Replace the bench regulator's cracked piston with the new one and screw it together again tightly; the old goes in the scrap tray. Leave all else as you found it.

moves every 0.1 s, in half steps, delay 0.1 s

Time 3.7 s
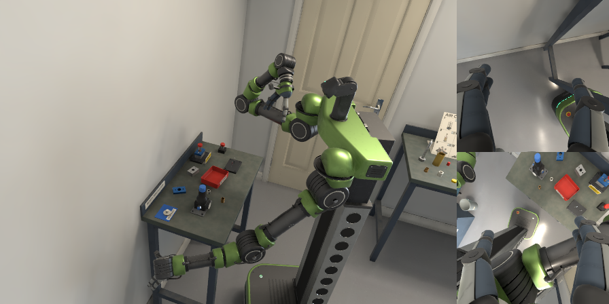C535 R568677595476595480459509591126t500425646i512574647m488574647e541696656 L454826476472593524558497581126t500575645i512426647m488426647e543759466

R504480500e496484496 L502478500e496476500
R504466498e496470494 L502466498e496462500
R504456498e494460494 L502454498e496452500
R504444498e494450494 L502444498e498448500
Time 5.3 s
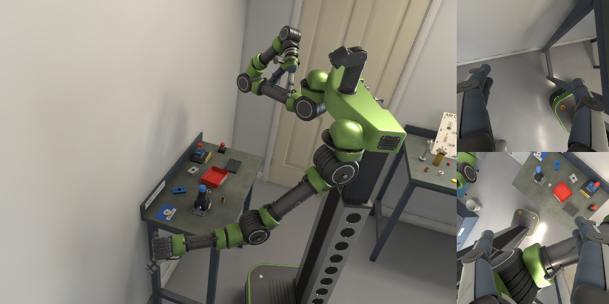C535 R568646595476595480459509591126t500425646i512574647m488574647e541666657 L454795476472593524558497581126t500575645i512426647m488426647e543731466

R504448500e496452496 L504446500e496444500
R504448498e496452494 L504446498e496442500
R504448498e494452494 L502446498e496442500
R504446498e494450494 L502446498e496444500
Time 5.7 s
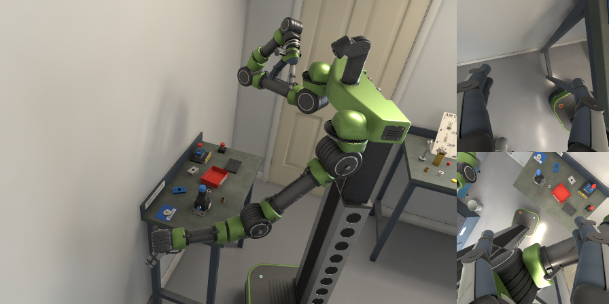C535 R568637595476595480459509591126t500425646i512574647m488574647e541657657 L454786476472593524558497581126t500575645i512426647m488426647e543722466

R504448498e494454494 L502448500e496444500
R504448498e494452494 L502446500e496444500
R504448500e494452494 L502446500e496444500
R504448500e494454494 L502448500e496444500
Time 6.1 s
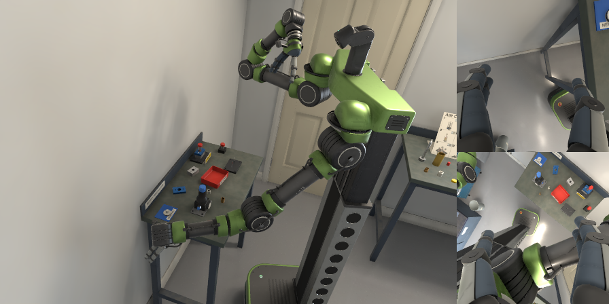C535 R568628595476595480459509591126t500425646i512574647m488574647e541649657 L454777476472593524558497581126t500575645i512426647m488426647e543713466

R504452500e494458494 L502454498e494444498
R502462498e494468494 L504462498e492442498
R502474498 L504472498e494456498
hold
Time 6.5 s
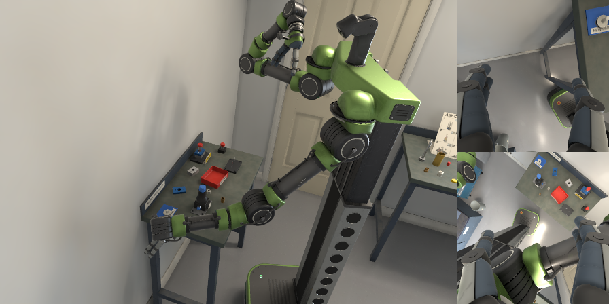C535 R568621595476595480459509591126t500425646i512574647m488574647e541641657 L454770476472593524558497581126t500575645i512426647m488426647e543704466

hold
hold
Rt500501500i500499500m500499500 Lt500499500i500501500m500501500
Rt500509500i500491500m500491500 L508496494500494502500t500491500i500509500m500509500
Rt500512500i500488500m500488500 L518494486502486504500t500488500i500512500m500512500
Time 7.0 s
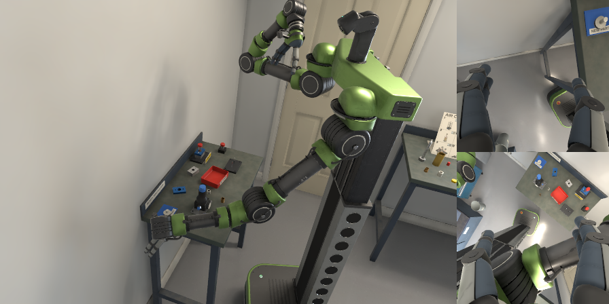C535 R568620595476595480459509591126t500425646i512573647m488573647e541639656 L454769476472593524558497581126t500575645i512426647m488426647e543702466

Rt500511500i500489500m500489500 L532492474502476508500t500489500i500511500m500511500
Rt500510499i500490499m500490499 L544490465504468510500t500489500i500511500m500511500
Rt500511500i500489500m500489500 L553488459504462512500t500489500i500511500m500511500
Rt500511500i500489500m500489500 L557486455506458512500t500489500i500511500m500511500
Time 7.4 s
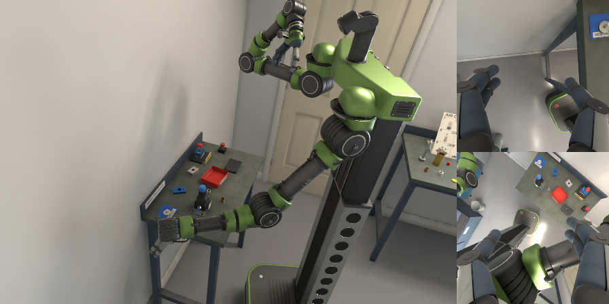C535 R568620595476595480459509591104t500439646i512560647m488560647e541639657 L458768472466592521549498587104t500561646i512440647m488440647e552709466

Rt500512500i500488500m500488500 L559486453506456512500t500489500i500511500m500511500
Rt500511500i500489500m500489500 L559486453506454514500t500489500i500511500m500511500
Rt500511500i500489500m500489500 L557486453504456514500t500489500i500511500m500511500
Rt500511500i500488500m500488500 L557486455504456514500t500489500i500511500m500511500
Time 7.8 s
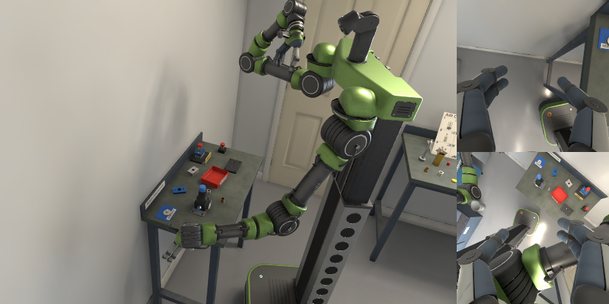C535 R568620595476595480459509591076t500453646i512546647m488546647e540639656 L467766464455588514525498597077t500548646i512453647m488453647e569719467

Rt500512500i500488500m500488500 L557486453504456512500t500489500i500512500m500512500
Rt500504500i500498500m500498500 L557486453504454514500t500488500i500512500m500512500
Rt500510498i500492499m500492499 L557486453504454514500t500495499i500504499m500504499
Rt500504500i500496500m500496500 L557488453504454514500t500483495i500513497m500513497
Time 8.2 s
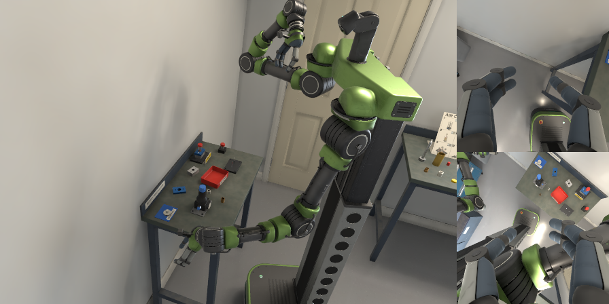C535 R568620595476595480459509591052t500465646i512534647m488534647e540639656 L476763456446584503499496600051t500535646i512467647m488467647e585724471

Rt500510498i500492499m500492499 L557486455504456514500t500495499i500504499m500504499
Rt500522494i500482496m500482496 L557488455504456512500t500485496i500512498m500512498
Rt500505499i500496499m500496499 L551488459504460512500t500505502i500498501m500498501
Rt500494502i500503501m500503501 L544490465504466510500
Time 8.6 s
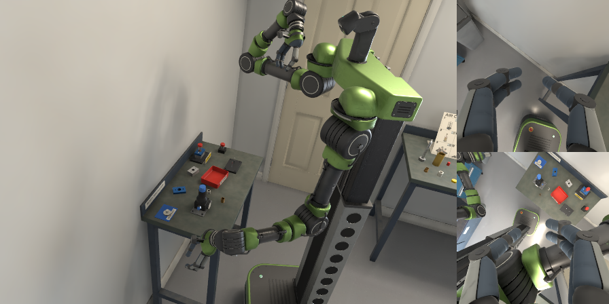C535 R568620595476595480459509591032t500476644i512526646m488526646e540639656 L485761448440580490474493596031t500523643i512475645m488475645e599726477

L532492472502474508500
Rt500492502 L524494480502480506500i500497501m500497501
L514496488
hold
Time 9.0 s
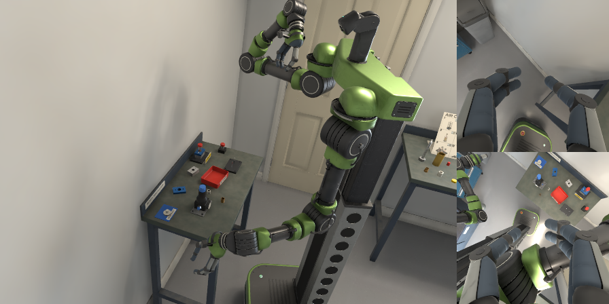C535 R568620595476595480459509591039t500471645i512528647m488528647e540640656 L491760443439577481458489590038t500528645i512473646m488473646e607727481

Ri500501500m500501500
L502500498
hold
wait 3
R506498496 L504498498
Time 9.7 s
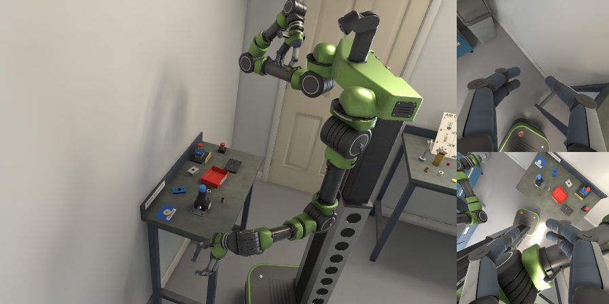C535 R568620595476595480459509591041t500470645i512529647m488529647e540639656 L492759442439577479456489589040t500529645i512472647m488472647e608727482

R508498496
hold
hold
hold
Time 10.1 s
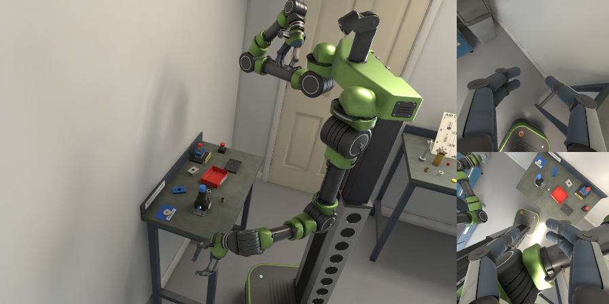C535 R568620595476595480459509591041t500470645i512529647m488529647e541639656 L492759442439577480456489589040t500529645i512472647m488472647e608727482

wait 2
R502498498498500498500
R504498496496500496500
R504498492494500490500
R506498488490500486500
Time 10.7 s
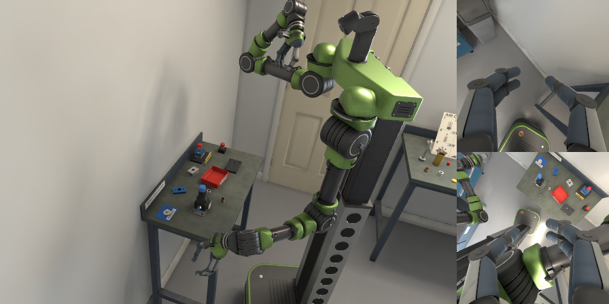C535 R568620595477595479459510591041t500470645i512529647m488529647e540640656 L492759442439577479456489589040t500529645i512472647m488472647e608727482

R506498486486498480500
R506498484482498474500
R508496480480498468500
R508494478478498462500
